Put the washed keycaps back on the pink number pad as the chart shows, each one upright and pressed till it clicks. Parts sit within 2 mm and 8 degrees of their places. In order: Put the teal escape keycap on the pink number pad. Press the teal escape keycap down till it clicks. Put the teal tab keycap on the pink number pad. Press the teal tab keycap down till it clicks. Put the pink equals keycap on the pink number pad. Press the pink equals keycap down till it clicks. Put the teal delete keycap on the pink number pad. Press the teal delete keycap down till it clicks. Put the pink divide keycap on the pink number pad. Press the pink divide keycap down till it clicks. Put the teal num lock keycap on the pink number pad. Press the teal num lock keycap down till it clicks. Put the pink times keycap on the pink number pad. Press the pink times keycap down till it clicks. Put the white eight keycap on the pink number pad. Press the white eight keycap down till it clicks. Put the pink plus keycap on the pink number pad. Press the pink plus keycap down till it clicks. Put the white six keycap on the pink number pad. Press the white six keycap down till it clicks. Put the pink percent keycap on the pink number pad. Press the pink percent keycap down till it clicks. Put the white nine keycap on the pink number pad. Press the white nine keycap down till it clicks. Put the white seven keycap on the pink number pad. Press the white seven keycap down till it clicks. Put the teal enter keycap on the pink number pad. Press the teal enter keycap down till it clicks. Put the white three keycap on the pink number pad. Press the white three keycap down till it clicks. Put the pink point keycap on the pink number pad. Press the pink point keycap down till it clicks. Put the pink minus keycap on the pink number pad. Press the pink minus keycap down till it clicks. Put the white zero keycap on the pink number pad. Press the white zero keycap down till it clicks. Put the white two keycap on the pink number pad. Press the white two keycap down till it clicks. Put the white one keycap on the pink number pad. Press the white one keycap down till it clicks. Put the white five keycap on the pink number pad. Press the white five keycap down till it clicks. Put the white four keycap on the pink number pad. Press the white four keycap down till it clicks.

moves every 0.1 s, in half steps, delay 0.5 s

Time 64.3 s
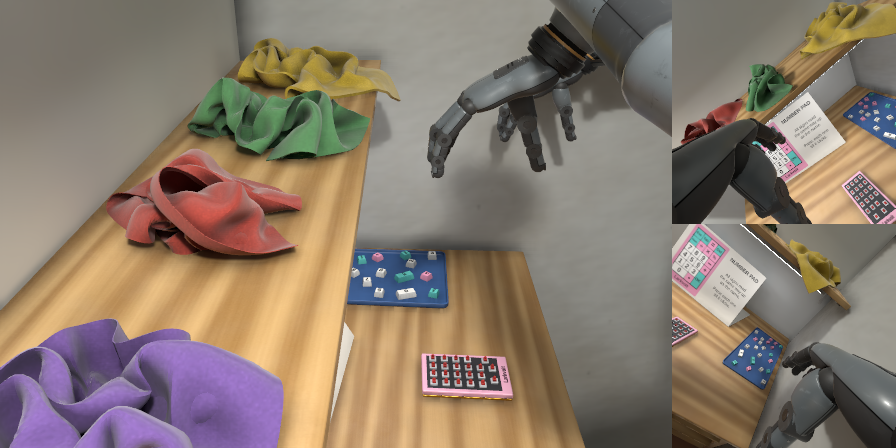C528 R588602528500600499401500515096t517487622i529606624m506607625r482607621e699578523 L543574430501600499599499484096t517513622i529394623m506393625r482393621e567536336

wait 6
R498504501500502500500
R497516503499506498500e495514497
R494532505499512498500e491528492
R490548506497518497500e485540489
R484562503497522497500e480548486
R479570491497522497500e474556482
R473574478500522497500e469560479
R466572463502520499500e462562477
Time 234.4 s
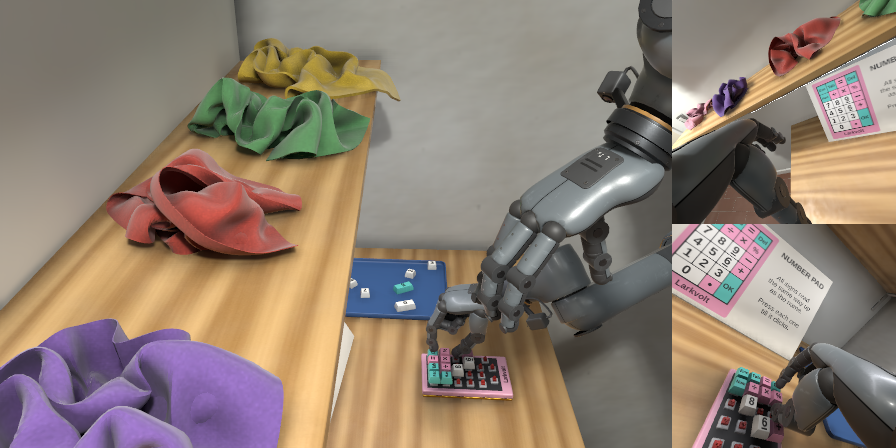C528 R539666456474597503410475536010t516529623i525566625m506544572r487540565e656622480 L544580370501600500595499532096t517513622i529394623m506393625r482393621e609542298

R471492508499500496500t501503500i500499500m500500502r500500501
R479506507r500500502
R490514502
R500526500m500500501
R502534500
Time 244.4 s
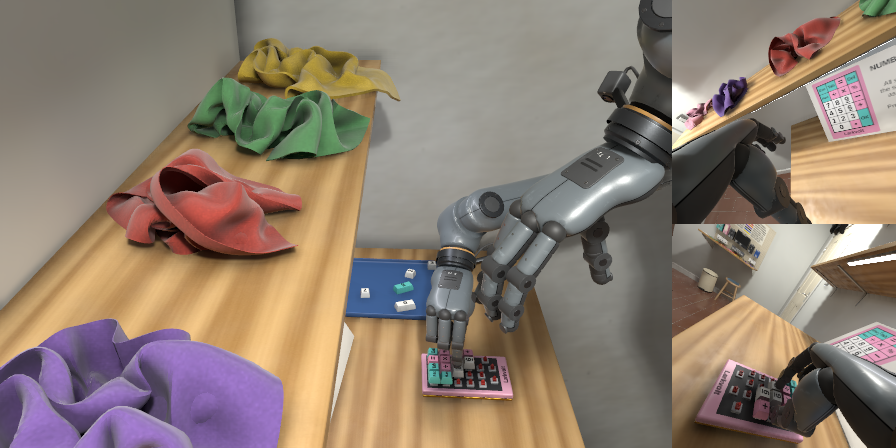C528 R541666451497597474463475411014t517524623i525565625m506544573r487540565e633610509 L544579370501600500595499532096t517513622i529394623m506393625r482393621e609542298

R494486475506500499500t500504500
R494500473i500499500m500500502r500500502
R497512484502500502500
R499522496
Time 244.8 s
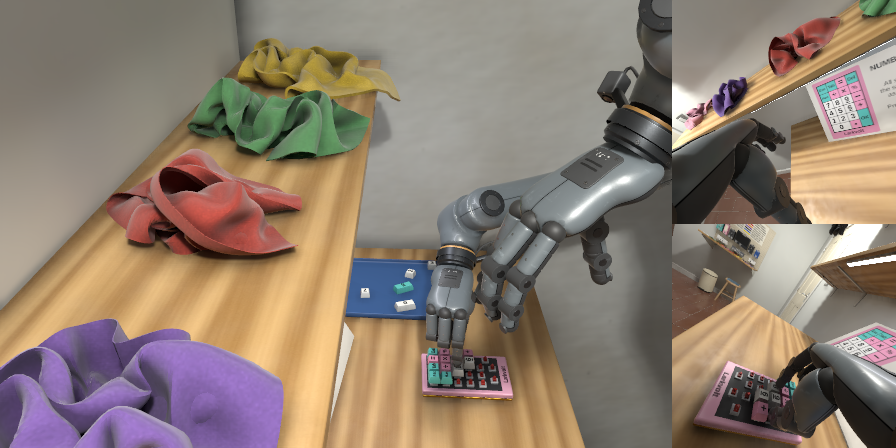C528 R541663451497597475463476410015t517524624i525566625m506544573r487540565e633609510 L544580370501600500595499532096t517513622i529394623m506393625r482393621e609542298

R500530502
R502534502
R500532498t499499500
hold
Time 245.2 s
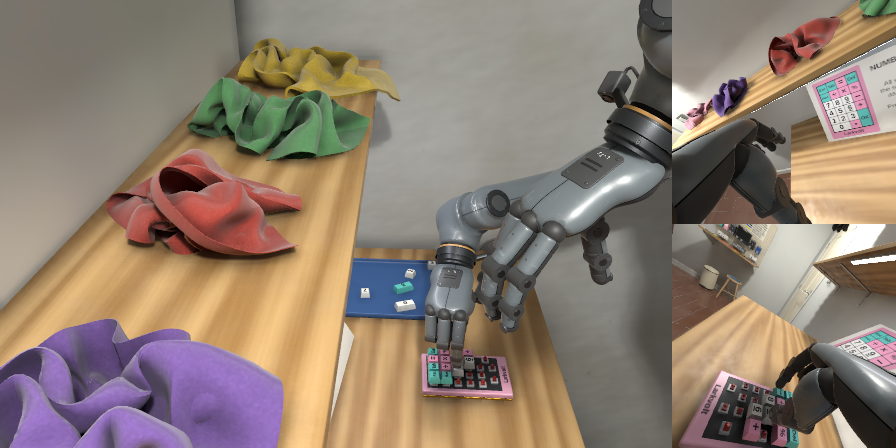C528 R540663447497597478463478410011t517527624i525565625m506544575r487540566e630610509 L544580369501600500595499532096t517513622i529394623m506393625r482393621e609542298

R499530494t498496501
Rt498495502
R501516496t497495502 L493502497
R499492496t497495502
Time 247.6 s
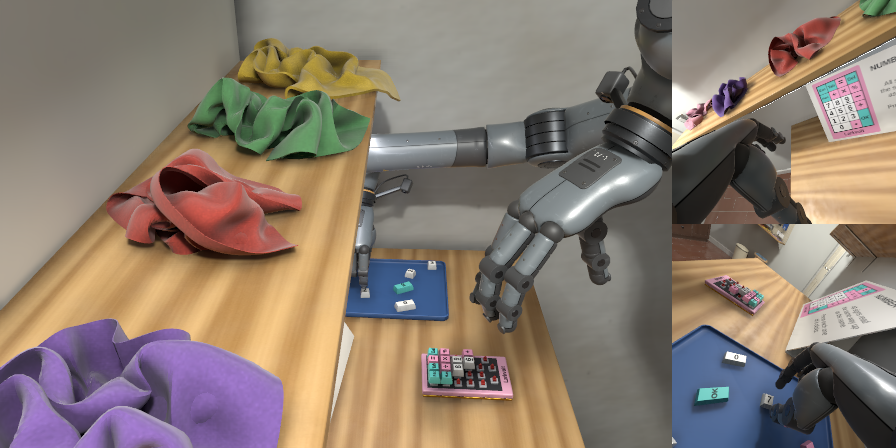C528 R505665510500600499476499403010t516528624i525565625m506544575r487540567e587595506 L544580369501600500595499532096t517513622i529394623m506393625r482393621e609542298

R506520490
R504528491
R501526496
R500516498
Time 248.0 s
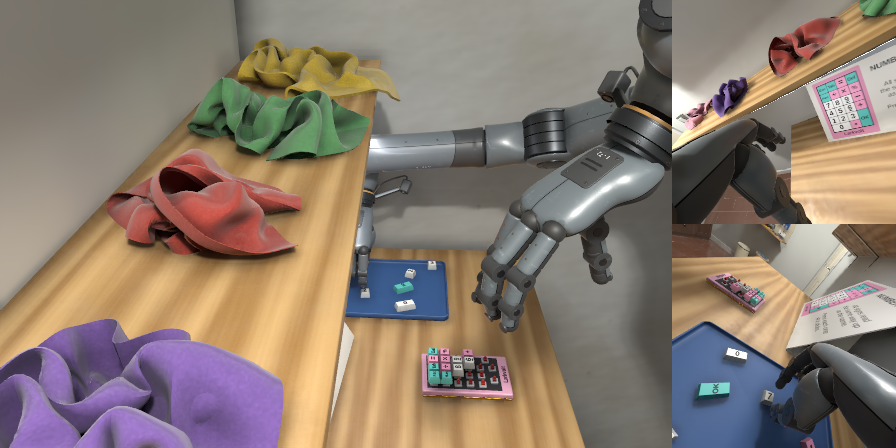C528 R505666510500600500476500403010t516528624i525565625m506544575r487540567e587595506 L544579370501600500595499532096t517513622i529394623m506393625r482393621e609542298

R500506500
hold
hold
Rt501503500i500497500
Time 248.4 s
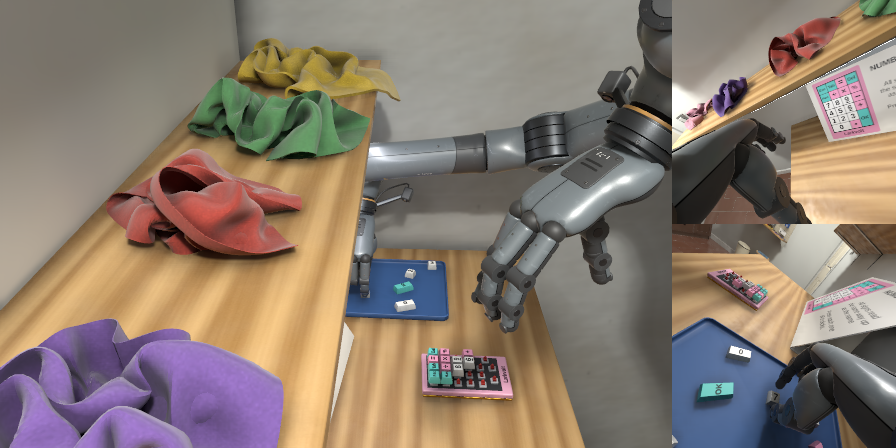C528 R506671509500600500476500403010t516528624i525565625m506544575r487540567e587597504 L544579370501600500595499532096t517513622i529394623m506393625r482393621e609542298

Rt500505500i499494500
Rt500505500
Rt500505500i499494500
Rt501501499i500497499
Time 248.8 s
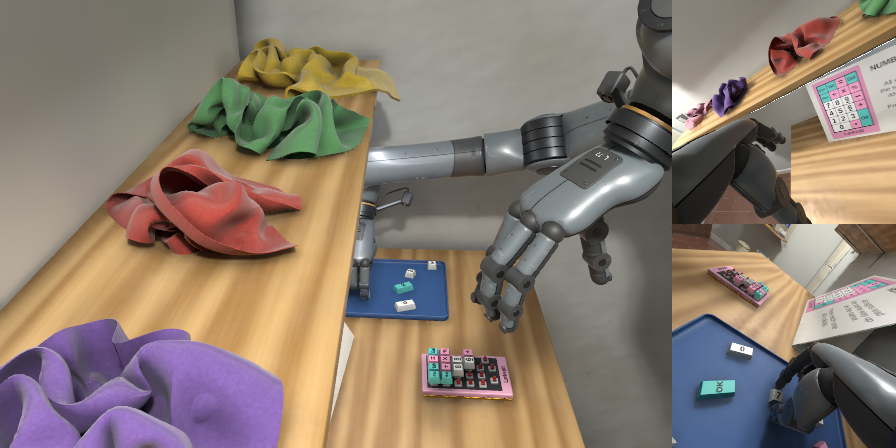C528 R506671509500600500476500403010t516528624i525565625m506544575r487540567e586597504 L544579370501600500595499532096t517513622i529394623m506393625r482393621e609542298

Rt501501499m500500499r500500499
Rm500500498r500500498
hold
Rm500500498
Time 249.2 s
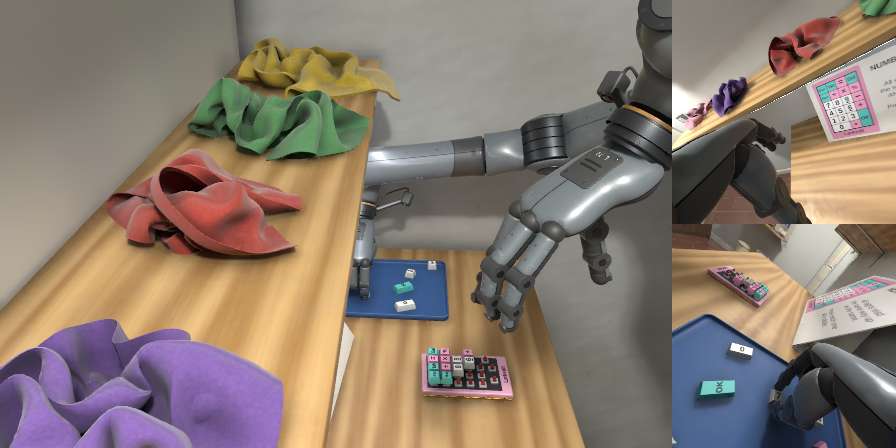C528 R506671509500600500476500403003t516532624i525560626m506544575r487540567e586597504 L544579370501600500595499532096t517513622i529394623m506393625r482393621e609542298

hold
R500498500
R500486500
R500476500500502500500
R505476497500508500500
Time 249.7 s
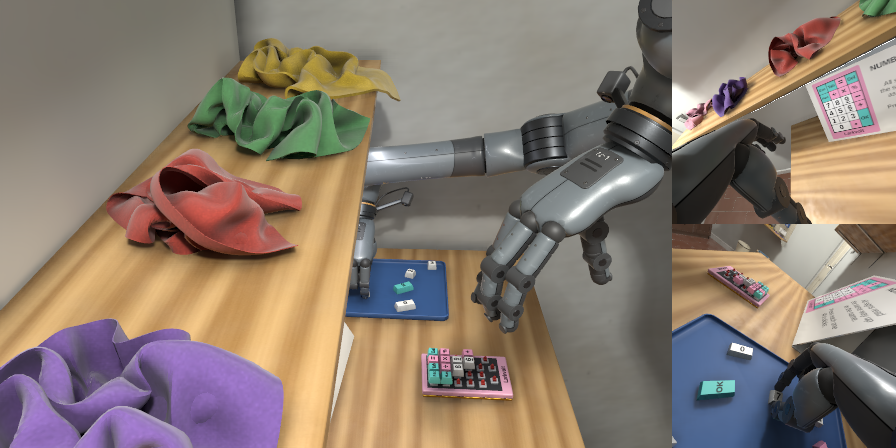C528 R506671509500600500476500403004t517531623i525559625m506544572r487540565e586597504 L544579370501600500595499532096t517513622i529394623m506393625r482393621e609542298

R512482487500516500500
R524482468500530500500
R536480449500546500500
R550480428500558500500
R556482412500566502500
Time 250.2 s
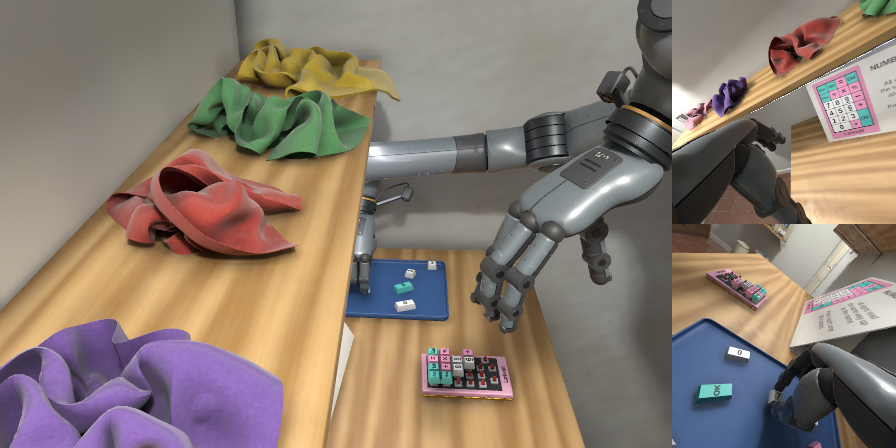C528 R506668509500600500473500404004t517531623i525559625m506544572r487540565e589597506 L544580370501600500595499532096t517513622i529394623m506393625r482393621e609542298

R560486401497570503500
R558490393495572505500
R556494391492572508500e604566444
R553494396489570515500e607590401
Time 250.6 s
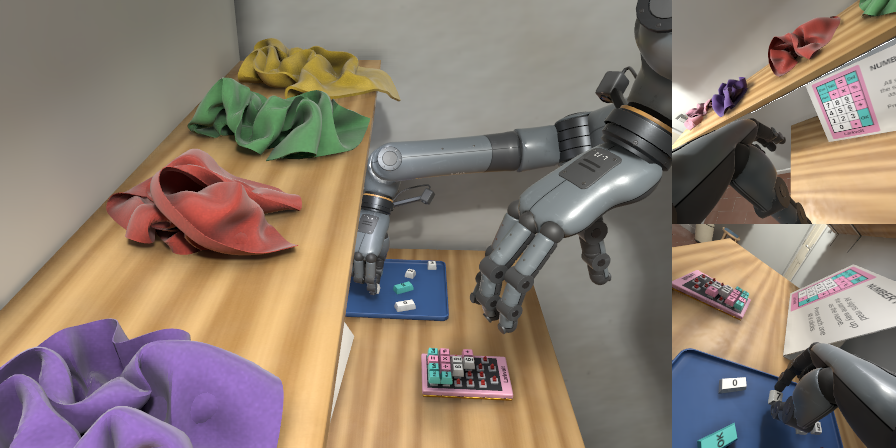C528 R515663496501600501440502420004t517531623i525559625m506544572r487540565e610600514 L544579370501600500595499532096t517513622i529394623m506393625r482393621e609542298

R552498400488568519500e605592362
R550500403492564520500
R546504404494562520500e585550336
R543506407498560517500e565522361
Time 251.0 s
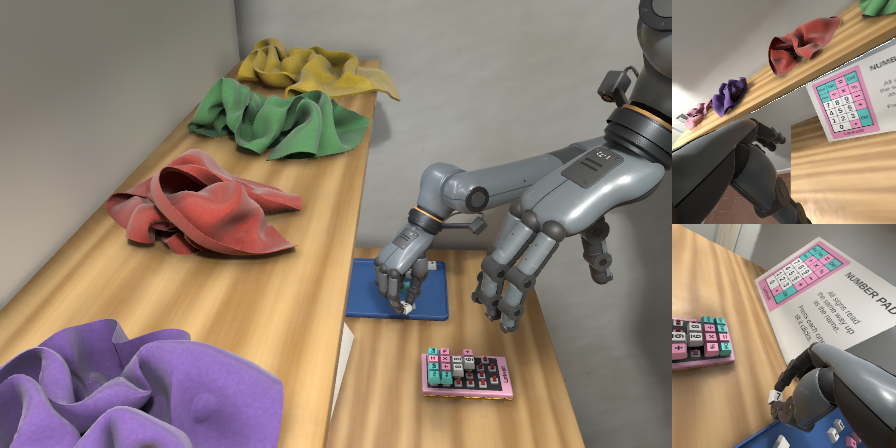C528 R527661474497600497408496462004t517531623i525559625m506544572r487540565e634608511 L544580370501600500595499532096t517513622i529394623m506393625r482393621e609542298

R538508414499554515500e547506387
R528508432500540510500e526500423
R516510453501526504500e507502456
R507508476500512500500t499502500r500501499
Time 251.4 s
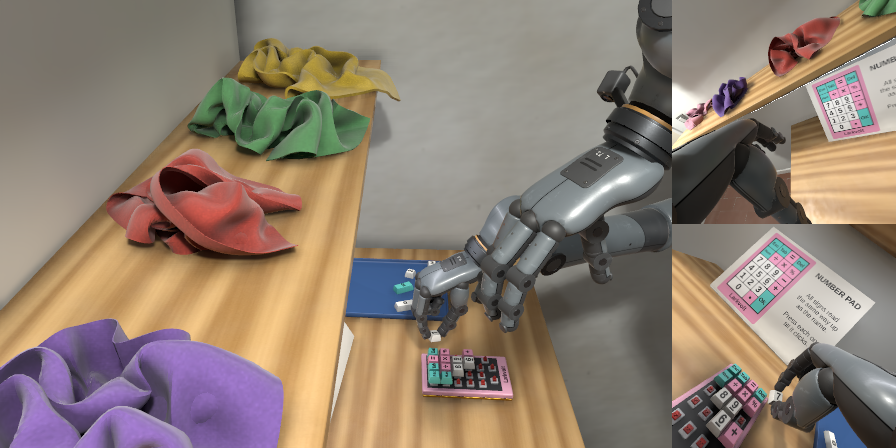C528 R536661457482598496402482504004t517531623i525559625m506544572r487540565e655623479 L544579370501600500595499532096t517513622i529394623m506393625r482393621e609542298

R502504491
R502502498500500500500
hold
hold
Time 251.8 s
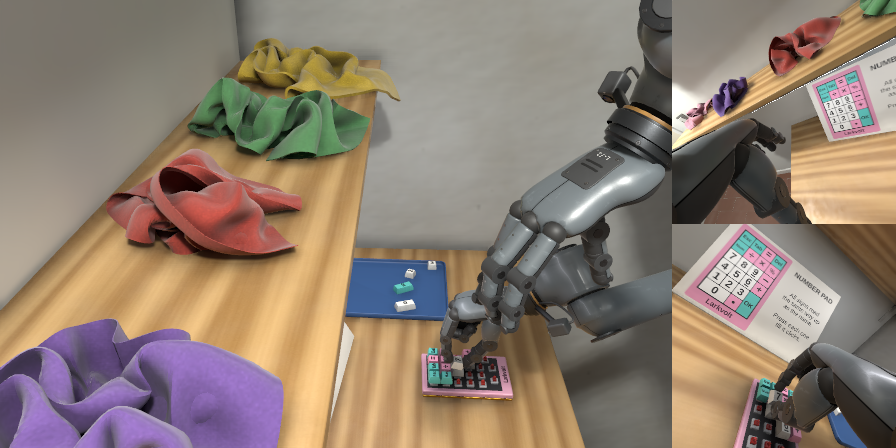C528 R542662443474597502409475534004t517531623i525559625m506544572r487540565e662624462 L544579369501600500595499532096t517513622i529394623m506393625r482393621e609542298

R500508498500502500500e495504505
R498514498500504500500e490504510
R498516498e489504517
R500516500e492502518
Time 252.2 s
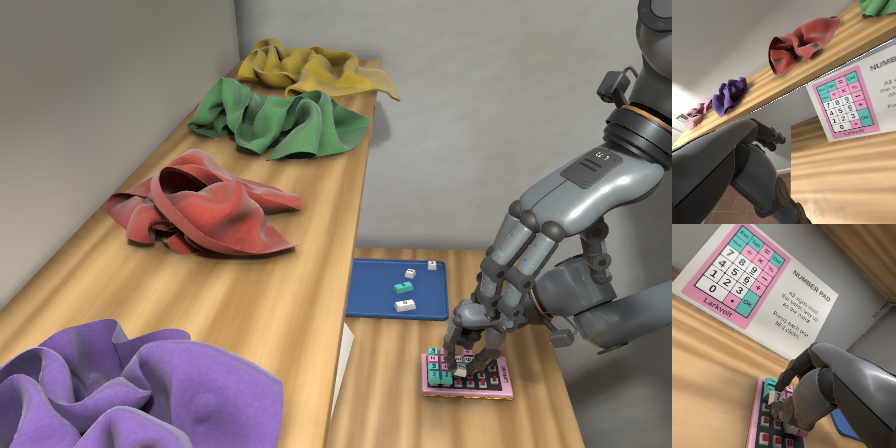C528 R543663442474597503410475535004t516531624i525559625m506544572r487541564e662624461 L544579370501600500595499532096t517513622i529394623m506393625r482393621e609542298

Rt502502499e494502511
hold
hold
R500502500
